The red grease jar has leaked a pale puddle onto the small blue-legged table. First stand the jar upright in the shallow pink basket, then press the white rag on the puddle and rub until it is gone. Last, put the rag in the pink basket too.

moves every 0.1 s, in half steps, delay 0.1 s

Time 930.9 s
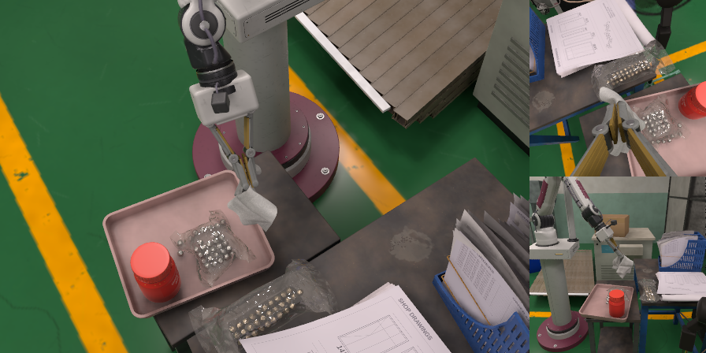C558 R477760407521580444406500466002

R357500505503522501500
R357500505501522502500
R357502503501520502500
R357506503501520502500
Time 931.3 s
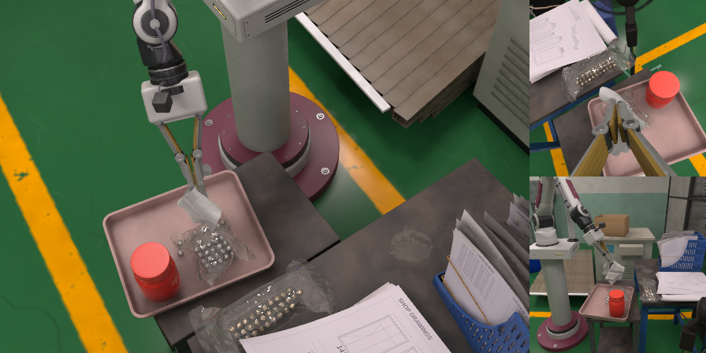C558 R453760408514581442403500477002

R363524503501520502500
R376546503501518502500
R407582503500514500500
R439608501
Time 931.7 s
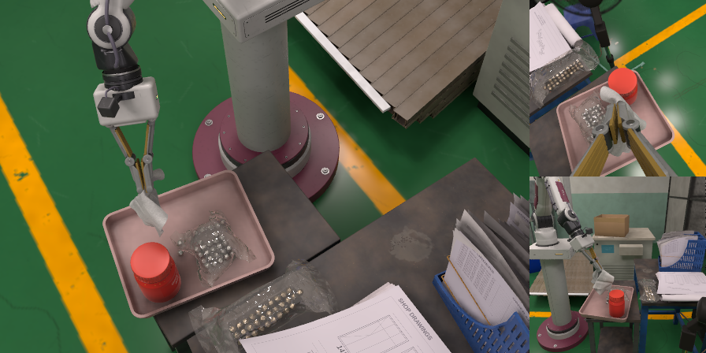C558 R431765408508581442401500487002

R470626501
R487630499
R496630500
R500628500
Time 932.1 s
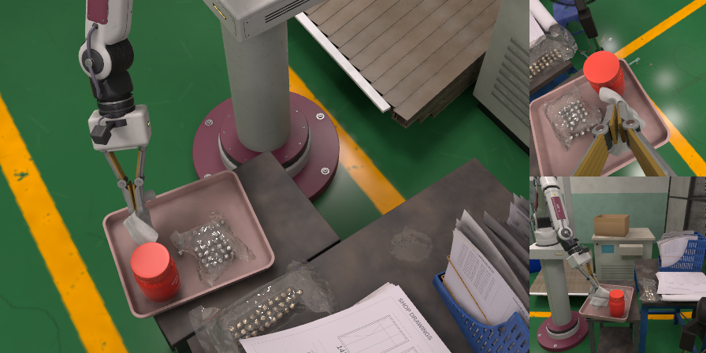C558 R426785408507581442401501489002

R500614500
R500594500
R500562500
R500534500
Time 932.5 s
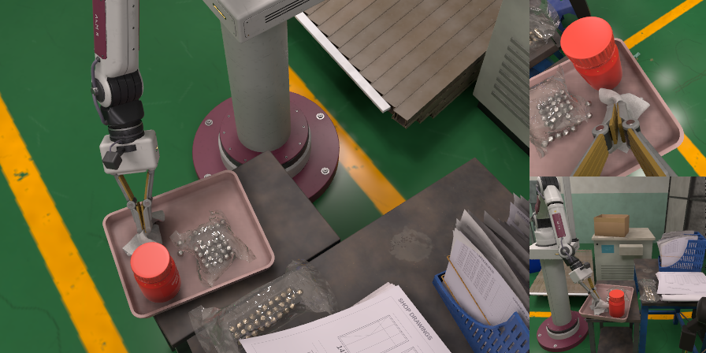C558 R426803408507581441401500490002

hold
hold
hold
hold
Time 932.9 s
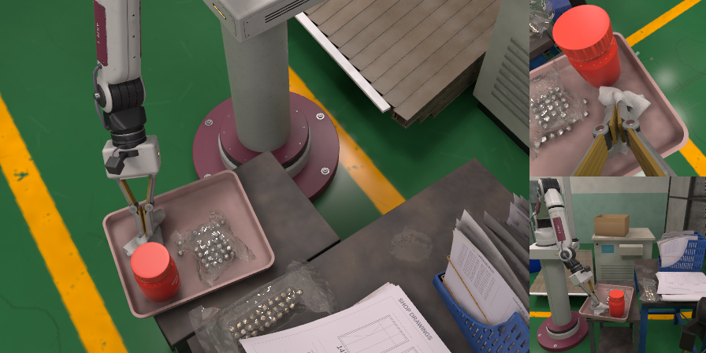C558 R426806408506581441401500490002

R500498500500500500540
R500498500500500500540
R500500500500500500540
R500500500500500500540
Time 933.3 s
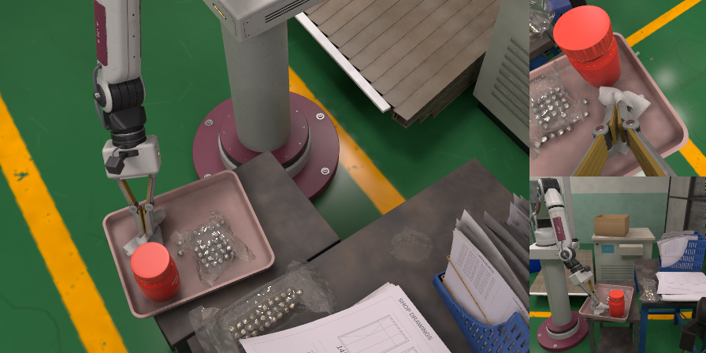C558 R426805408506581441401500490003

R500500500500500500540
R500500500500500500522
hold
hold
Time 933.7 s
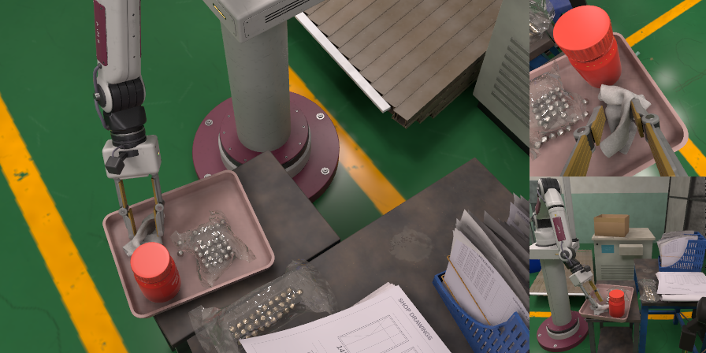C558 R426805408506581441401500490044

hold
hold
R500498500
R500480504
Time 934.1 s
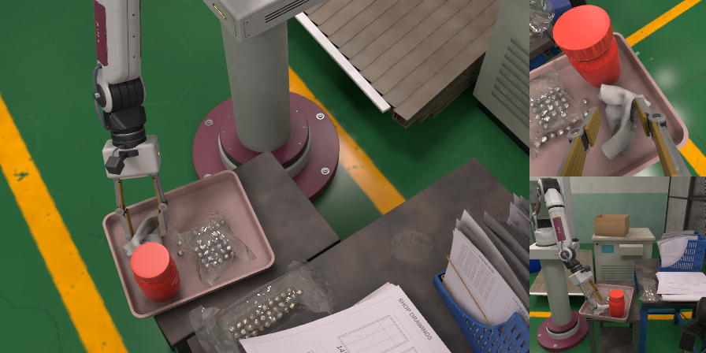C558 R426806408506581441401500490055

R498456510
R497424517
R497402523
R498384525
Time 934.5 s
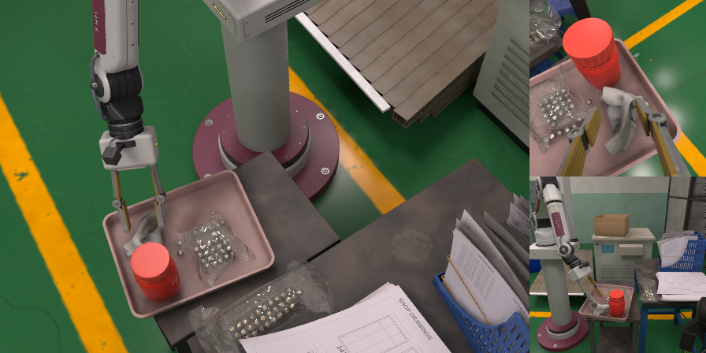C558 R425798410506581441401500490055

R498378529
R497390528
R497406523
R498440516
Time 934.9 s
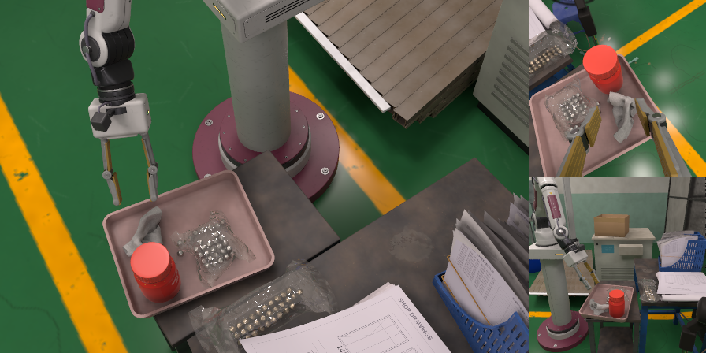C558 R425779414506581441401500490055

R499468507
hold
R500498500
hold
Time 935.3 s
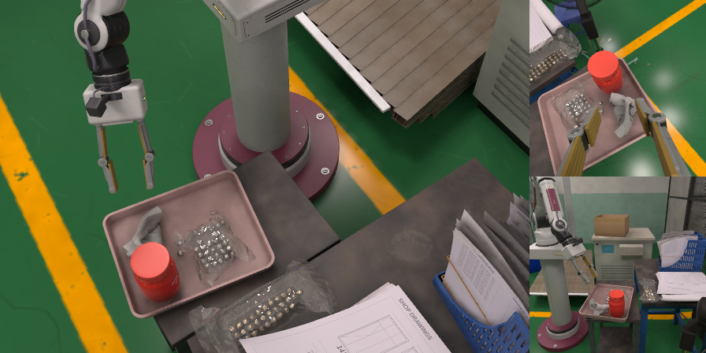C558 R425773415506581441401500490055

hold
hold
hold
hold
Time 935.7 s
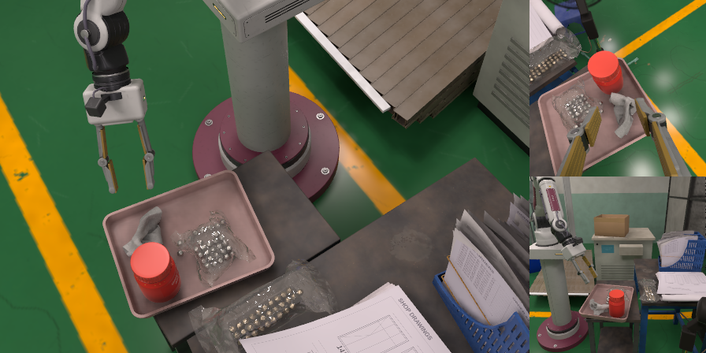C558 R425773415506581441401500490055

hold
hold
hold
hold
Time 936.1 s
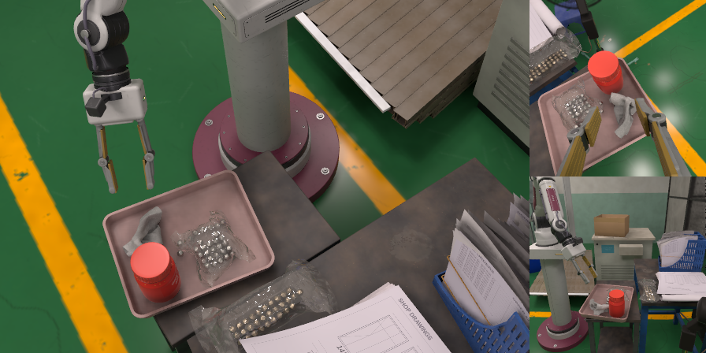C558 R425773415506581441401500490055

hold
hold
hold
hold
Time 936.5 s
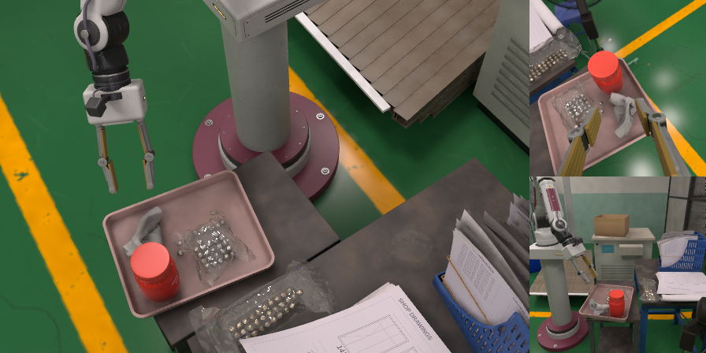C558 R425773415506581441401500490055

hold
hold
hold
hold
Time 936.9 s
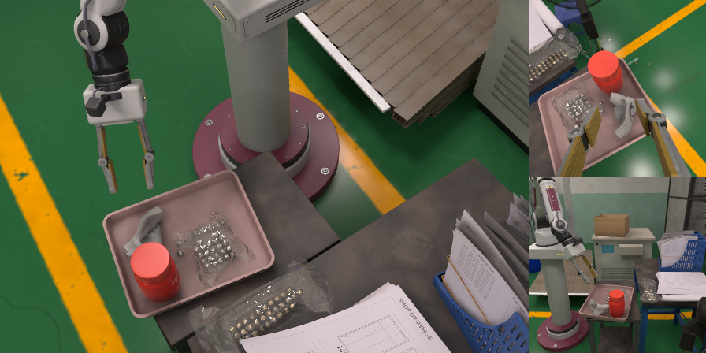C558 R425773415506581441401500490055

done
